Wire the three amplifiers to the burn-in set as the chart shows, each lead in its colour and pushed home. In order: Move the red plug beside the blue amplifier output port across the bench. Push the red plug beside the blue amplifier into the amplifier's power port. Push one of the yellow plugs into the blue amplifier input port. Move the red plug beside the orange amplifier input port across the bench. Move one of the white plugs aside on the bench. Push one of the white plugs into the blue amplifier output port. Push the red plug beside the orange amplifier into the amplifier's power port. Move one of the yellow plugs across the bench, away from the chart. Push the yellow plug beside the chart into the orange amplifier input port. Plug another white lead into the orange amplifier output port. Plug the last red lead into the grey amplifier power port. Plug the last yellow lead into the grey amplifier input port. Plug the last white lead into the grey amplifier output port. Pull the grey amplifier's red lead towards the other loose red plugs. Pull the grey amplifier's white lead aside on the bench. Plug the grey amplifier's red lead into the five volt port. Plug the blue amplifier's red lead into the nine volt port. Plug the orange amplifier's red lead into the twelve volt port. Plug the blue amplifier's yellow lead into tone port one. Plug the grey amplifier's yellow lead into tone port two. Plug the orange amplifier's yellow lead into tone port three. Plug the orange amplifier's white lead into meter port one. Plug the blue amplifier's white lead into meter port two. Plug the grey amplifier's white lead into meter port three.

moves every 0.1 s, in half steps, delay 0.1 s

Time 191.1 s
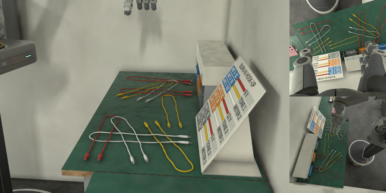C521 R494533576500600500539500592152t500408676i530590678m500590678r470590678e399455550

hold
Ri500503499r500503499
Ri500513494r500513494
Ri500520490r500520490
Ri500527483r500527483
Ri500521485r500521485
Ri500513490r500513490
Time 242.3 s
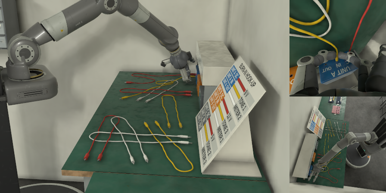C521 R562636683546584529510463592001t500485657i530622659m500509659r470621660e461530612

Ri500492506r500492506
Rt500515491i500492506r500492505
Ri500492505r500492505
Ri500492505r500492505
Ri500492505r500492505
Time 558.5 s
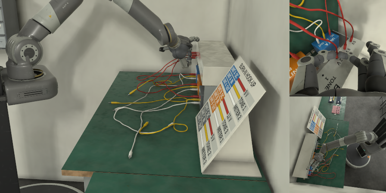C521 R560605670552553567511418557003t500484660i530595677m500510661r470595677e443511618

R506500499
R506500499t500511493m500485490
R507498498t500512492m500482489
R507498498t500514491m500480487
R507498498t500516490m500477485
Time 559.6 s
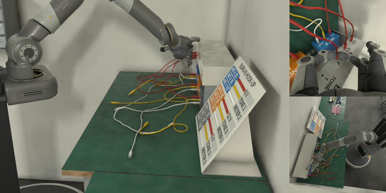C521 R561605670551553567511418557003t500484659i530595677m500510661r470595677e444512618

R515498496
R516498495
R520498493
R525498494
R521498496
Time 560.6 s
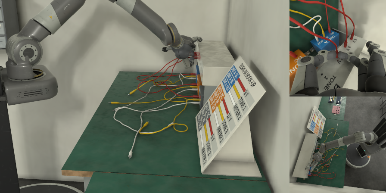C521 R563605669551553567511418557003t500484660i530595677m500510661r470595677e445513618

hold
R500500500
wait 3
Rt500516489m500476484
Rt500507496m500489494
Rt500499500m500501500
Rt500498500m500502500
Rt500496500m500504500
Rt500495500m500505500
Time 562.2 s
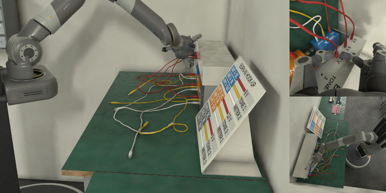C521 R563605669552553567511418557017t500478658i530613666m500518661r470614666e445513618

Ri500509493r500505496
Ri500505496
R491496496r500506495
R479492492i500501499r500505496
R460488490r500505496
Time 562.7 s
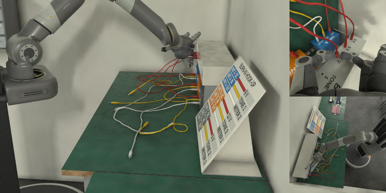C521 R561604669552553567511418557015t500480658i530625657m500518660r470620661e445512618

R445486493497500500500
R427484500488500503500i500502498
R411482505479500504500r500502498
R408484503474510508500
R412492497474522511500
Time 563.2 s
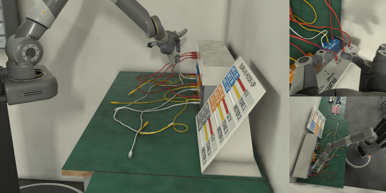C521 R542600668551561560513425565015t500480658i530623659m500518660r470623659e431500616

R434498491482528511500r500503497
R464504485490532510500
R479510484493532510500e460494523
R482510484494532508500e456502542
R481508486494532508500
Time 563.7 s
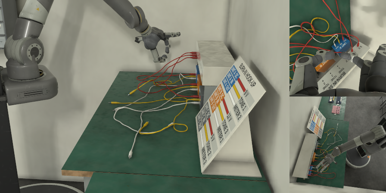C521 R529601664558572537538435566015t500480658i530623659m500518660r470622659e413491617

R482508484497532508500
R484508485497532508500
R484508485497532508500e445534579
R479508484497536508500e441546588
R477510478499544512500e434566601
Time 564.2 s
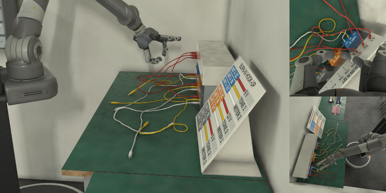C521 R523603660560578517562441552015t500480658i530623659m500518660r470622659e400496633

R473510480500548513500e441574595
R471512476502556514500e448584589
R467512470504562515500e460590583
R464514468505564516500
R466516469506566515500
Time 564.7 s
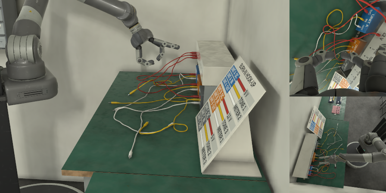C521 R514607652551585491586450510015t500480658i530623659m500518660r470622659e386516656

R466518465510566513500
R465516466513564512500
R465516466516564509500
R468516466515566506500
R466518465515566506500e516532515
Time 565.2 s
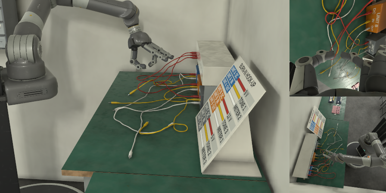C521 R504611642531592476578461451015t500480658i530623659m500518660r470622659e385529666

R466516465518564503500e513528512
R466516465517564500500e507524510
R465516464517564498500e504524511
R466516465516562495500e499526512
R467516468515560494500e496528512
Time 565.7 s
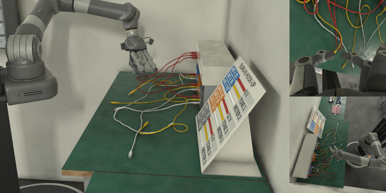C521 R494616632517596478532473409015t500480658i530623659m500518660r470622659e387537669

R472524474512548494500e496532512
R480536483508534496500
R490542490504518498500
R498542496500506500500
R498530499
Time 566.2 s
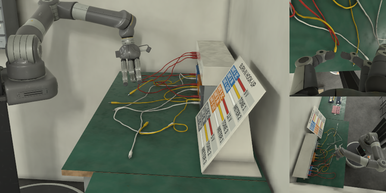C521 R488625627514597481498481402015t500480658i530623659m500518660r470622659e386546673

R500516500
R500508500
hold
R500500500
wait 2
R498506499500498500500
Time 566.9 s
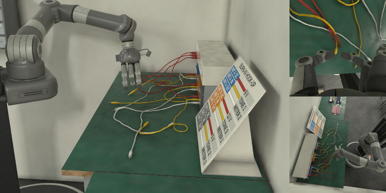C521 R488628627513597480498480402015t500480658i530623659m500518660r470622659e387549673

R498514499500496500500
R498522499500496500500
R500526497
R501524498500498500500
R500520500
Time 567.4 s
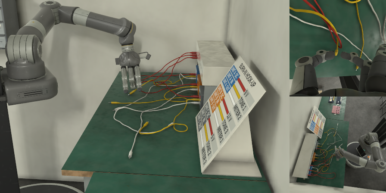C521 R488633627514597481500480402015t500480658i530623659m500518660r470622659e387551674

R500512500
R500506500
hold
R500502500
hold
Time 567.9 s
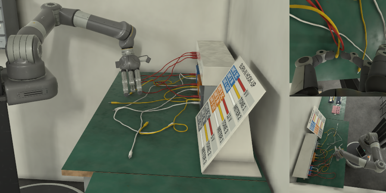C521 R488636627514597481501480402015t500480658i530623659m500518660r470622659e388552674

hold
hold
Rt500505500i500502498m500495500r500502498
hold
Rm500495500
Rt500504500m500495500r500503497
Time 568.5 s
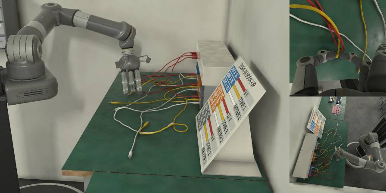C521 R488636627514597481501480402008t500483658i530622659m500514660r470621660e388552674

Rm500495500
Rt500499500m500499500
Rt500505496i500501499m500491494r500502498
Rt500510493i500497502m500483488r500499501
Rt500517489i500494505m500475482r500495504
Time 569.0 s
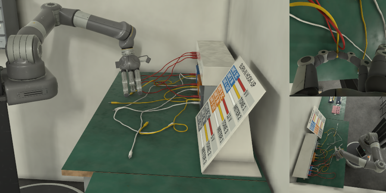C521 R488636627514597481501480402003t500485658i530621660m500511660r470620661e388552674

Rt500514492i500492506m500479487r500492506
R501498498t500511494i500492506m500484491r500491507
R503494500t500508495i500494504m500488494r500492505
R506490499r500493505
R510484500r500495503
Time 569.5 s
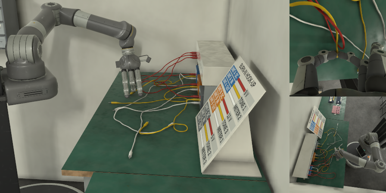C521 R489635627514597481501480402002t500485659i530607671m500510660r470608670e388552674

R513482500i500498501r500496502
R513480500i500497502r500499500
R508482499r500498501
R504484501i500498501r500496502
R503490502i500500499
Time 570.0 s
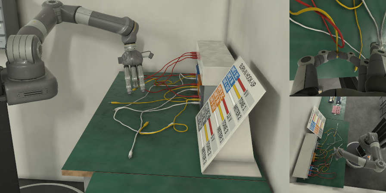C521 R491630627514597481501480402002t500485659i530605672m500510660r470604672e390549673

hold
Ri500497501r500496502
R500500497i500494503
Ri500493504
hold
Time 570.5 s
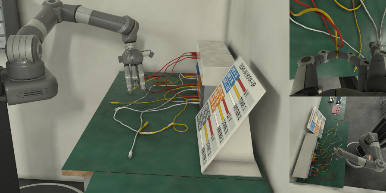C521 R492629627514597481501480402002t500485659i530600674m500510660r470598675e390548673

Ri500496502r500498500
R500498503500496500500
R501494506499490502500i500499500r500498501
R500490510498480503500e494492498
R499488514495472504500e488484496
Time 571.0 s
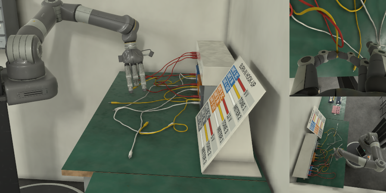C521 R492628627514597481507480402002t500485659i530595676m500510660r470595676e390547673

R500482520492464504500t500509494i500499500m500487493r500499500e486474492
R500476523491454506500t500511493m500485491e483468490
R499474522488446506500t500512492m500482489
R500472520486442505500t500514490m500480486
R502472517485440504500t500515489m500477484
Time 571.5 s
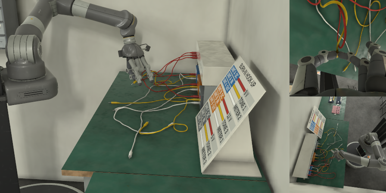C521 R492623633518596479548473417002t500485659i530594676m500510660r470594676e385540670

R505472514486440502500t500517488m500475482
R508470509486440499500
R512470504485440496500e477458478
R518470503486440495500e482456474
R523470502488440493500e490448467
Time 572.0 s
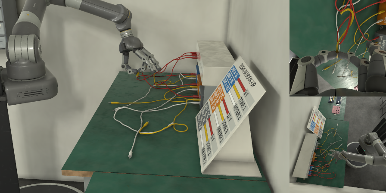C521 R495614636531593480585463463002t500485659i530594676m500510660r470594676e379527664

R529470502489438492500e497440458
R535470504488438489500e507432448
R540468507490440487500e517424438
R544468511492440487500e531418423
R549470514495440486500e545416406
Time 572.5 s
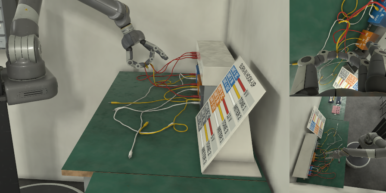C521 R504606638548588494587454521002t500485659i530594676m500510660r470594676e380509651

R551470518495440486500
R546472522498444486500
R542472524502450487500e557448401
R539472524502456487500e549470429
R537476528503458490500e546484449
